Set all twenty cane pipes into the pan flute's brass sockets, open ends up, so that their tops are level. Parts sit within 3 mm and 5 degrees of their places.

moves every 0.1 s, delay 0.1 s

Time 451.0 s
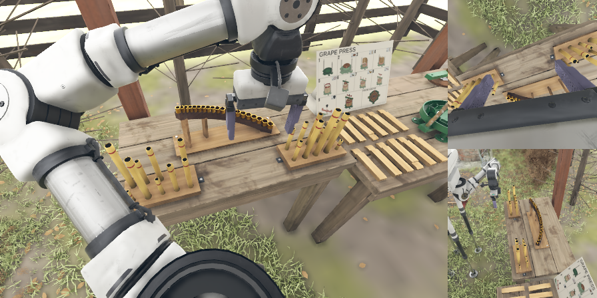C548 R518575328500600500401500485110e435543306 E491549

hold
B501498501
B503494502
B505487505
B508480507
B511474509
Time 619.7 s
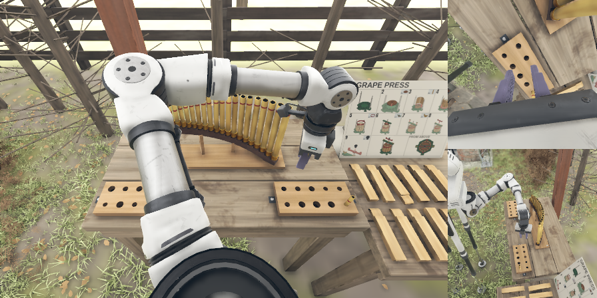C548 R555616340500600500537500593030e464548327 E500549

R541519486500511500500
R540519486500511500500
R539518487500510500500e539515513
R538518487500510499500
R537517488500511499500
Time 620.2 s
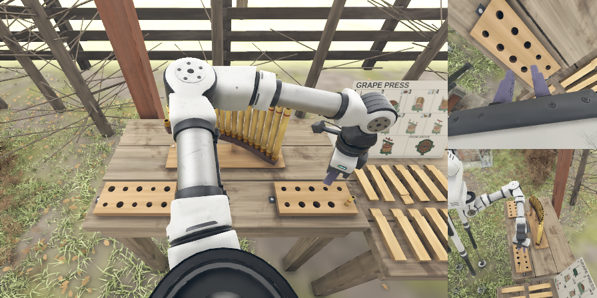C548 R576626333499600500554500584030e484553335 E500549

R535516488500511500500
R532514489500511500500
R527513491500509500500
R522510493500505499500
R515507495500502499500
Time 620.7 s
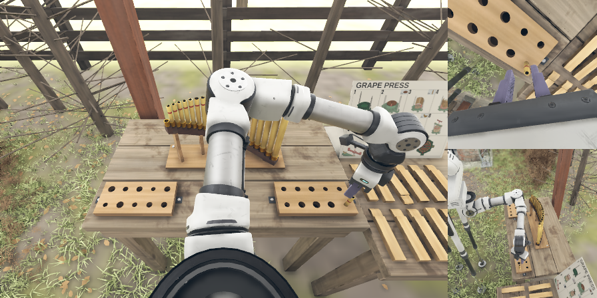C548 R591633328499600500567501574030e502559338 E500549

hold
hold
hold
hold
R500513500
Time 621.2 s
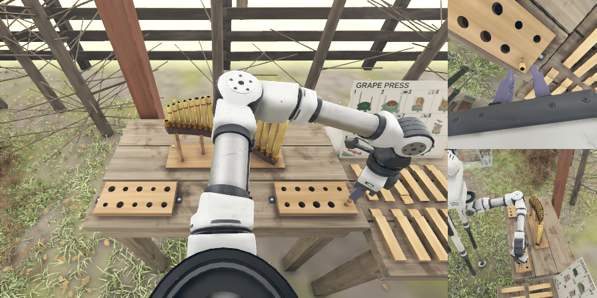C548 R595635326500600500568500573030e506561338 E500549

R500525500
R500530500
R501525500
R500515500
hold
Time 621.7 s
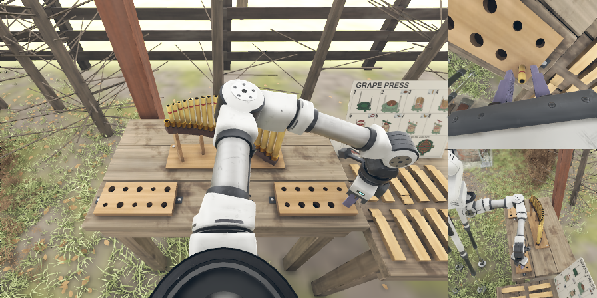C548 R595646326500600500569500573030e507566339 E500549

R500500500
R500499500500500500470
hold
hold
hold
hold
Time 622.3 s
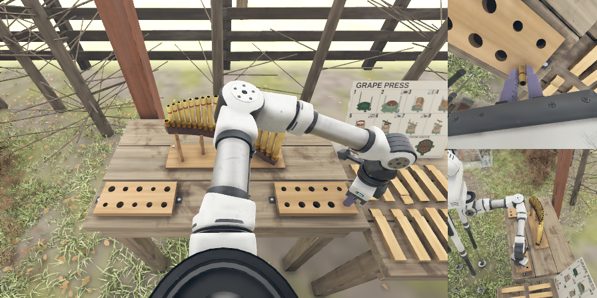C548 R595647326500600500569500573011e507567339 E500549

hold
R501498500
R501487500500499500500
R499476500500497500500
R488471502500492500500
R474472506500488500500
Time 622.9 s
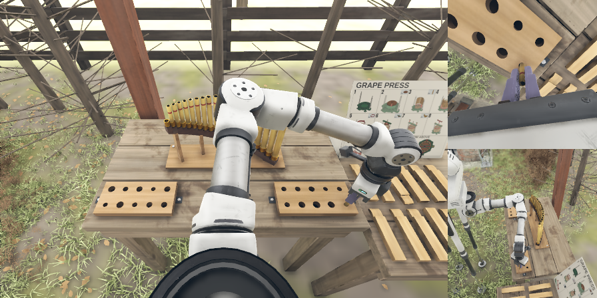C548 R595644326500600500568500574011e507564338 E500549

R460475509500486500500
R452477511500485500500
R448480512500485501500e446486491
R446481513500486501500e446487487
R446481513500486501500e446489484
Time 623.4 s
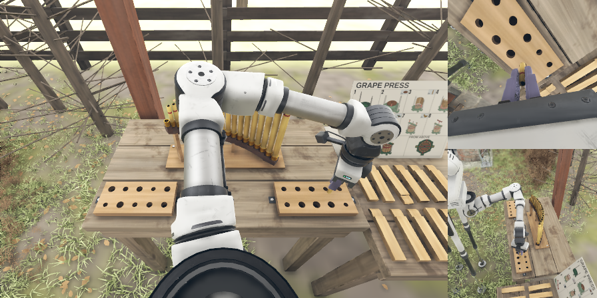C548 R575629331501600500547500588011e486555336 E500549

R446481514500485500500e446487479
R446481514499485500500e448488476
R446481515499486501500e451489473
R446481516500486501500
R446482516500486501500
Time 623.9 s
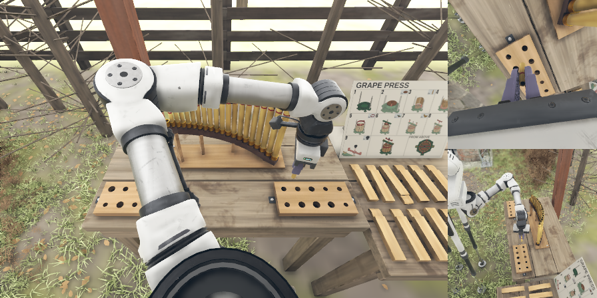C548 R548619338501600500523500597011e458549325 E500549

R446481516500485500500
R446481515500485500500
R446481515500486501500
R447481515500486501500e470497467
R447481516500486500500
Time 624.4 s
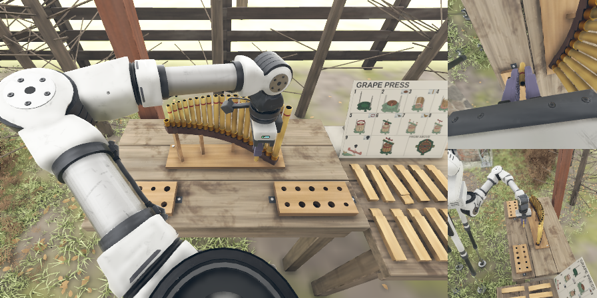C548 R520609346500600500498500600011e438544307 E500549

R447481516500485500500
R447481516500485501500
R447480517500486501500
R447481518500486500500
R447481518500485500500
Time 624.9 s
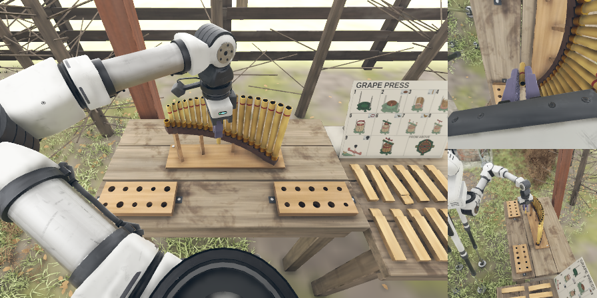C548 R492599354500600500473500596011e427542292 E500549

R447482518500485500500e493499485
R447483519500486501500
R450488519500486501500
R456491519500486501500
R466495518500490500500
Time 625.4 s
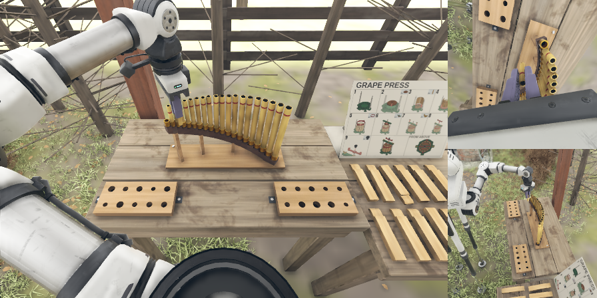C548 R468591363500600500451500587011e424541284 E500549

R477499516501495500500
R488501510501498500500
hold
hold
hold
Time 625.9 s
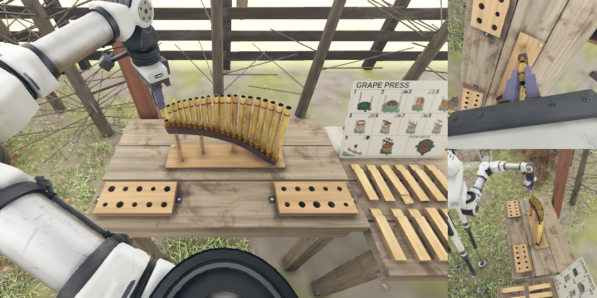C548 R455590370500600500440500580011e424542285 E500549

hold
R503503501
R505507503
R504513503
R501518501
R499520500
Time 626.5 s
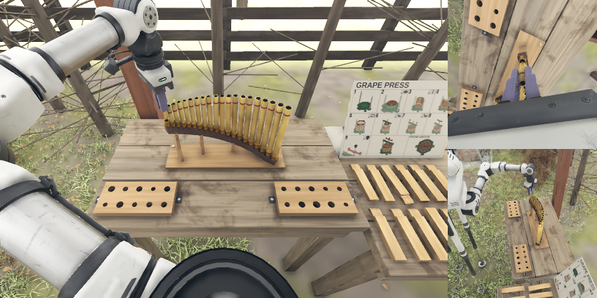C548 R456593371500600500441500580011e424542286 E500549

R499519500
R500513500
hold
hold
R500502500499500500524
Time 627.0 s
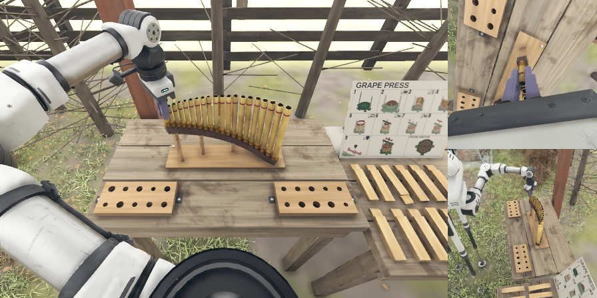C548 R456599371500600501440500580011e423545286 E500549

hold
hold
hold
hold
hold
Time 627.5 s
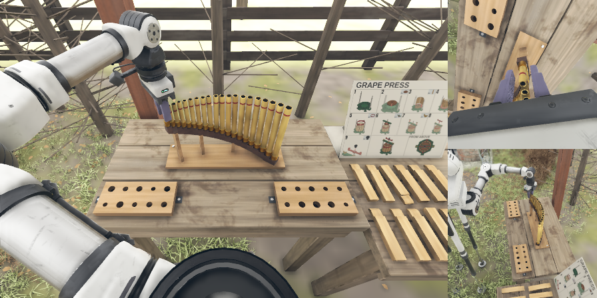C548 R456600371500600500440500580035e423545286 E500549

hold
hold
R497493497500500500515
R491482492
R486469485
